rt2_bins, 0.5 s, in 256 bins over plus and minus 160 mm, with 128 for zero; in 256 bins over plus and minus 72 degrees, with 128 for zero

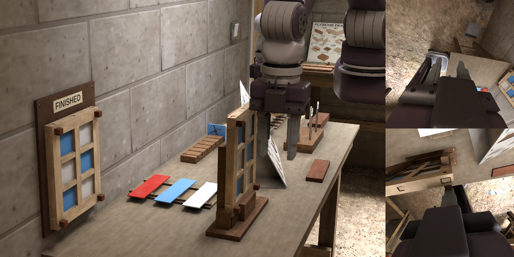R 330 36 312, -3 0 -100, 0 -100 0, 0. L 154 651 386, 0 -1 -100, 100 -1 0, 40. Base. Camera -70 1645 710, 35 -90 -27, -93 -36 1

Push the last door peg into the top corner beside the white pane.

0 134 128 128 128 128 128 255 128 128 128 128 128 128 148 128 128 128
